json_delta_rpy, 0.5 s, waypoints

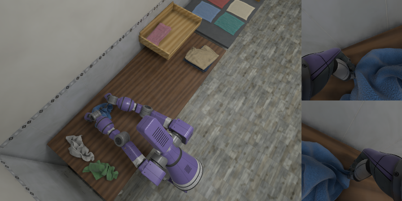R 779 -77 28, -1 0 -100, 96 -28 -1, 0, tips 14 38 125, 20 54 126, 4 52 126, -12 47 122. L 790 140 18, -3 -2 -100, -93 -36 4, 1, tips 16 -36 126, 23 -52 125, 5 -52 126, -13 -47 121. Base. Camera 83 254 1583, 23 -34 -91, -80 -60 2

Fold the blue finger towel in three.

{"right": {"position": {"x": -8.7, "y": -5.6, "z": 24.2}, "rotation": {"roll": -0.6, "pitch": -3.3, "yaw": 16.6}, "thumb": {"thumb_x": 4.8, "thumb_y": 34.5, "thumb_z": -16.7}, "index": {"index_x": -0.2, "index_y": -20.9, "index_z": -9.2}, "middle": {"middle_x": 0.6, "middle_y": -10.1, "middle_z": -5.7}, "ring": {"ring_x": 0.0, "ring_y": -0.1, "ring_z": 0.0}}, "left": {"position": {"x": 0.1, "y": -0.2, "z": 30.1}, "rotation": {"roll": 0.5, "pitch": -0.1, "yaw": 0.0}, "grip": 0.00, "thumb": {"thumb_x": 2.7, "thumb_y": -35.9, "thumb_z": -16.9}, "index": {"index_x": -3.3, "index_y": 17.4, "index_z": -7.7}, "middle": {"middle_x": -0.6, "middle_y": 10.0, "middle_z": -4.9}, "ring": {"ring_x": 0.1, "ring_y": -0.6, "ring_z": 0.8}}, "base": {"forward": 0.0, "left": -0.1, "turn_left": 0.0}}
